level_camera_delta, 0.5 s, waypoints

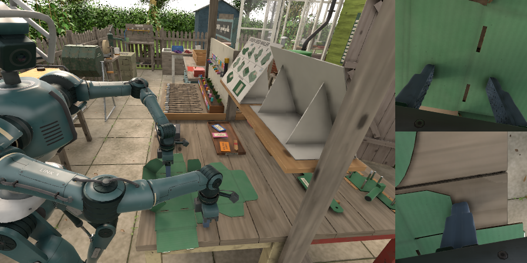R 61 636 491, 1 100 -1, 18 -2 -98, 0. L -108 633 772, 1 100 0, 15 0 -99, 70. Base. Camera 648, 2 48 88, 100 -5 0

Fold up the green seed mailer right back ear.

R499468516501500500501 L498514500499501501499 B500500500
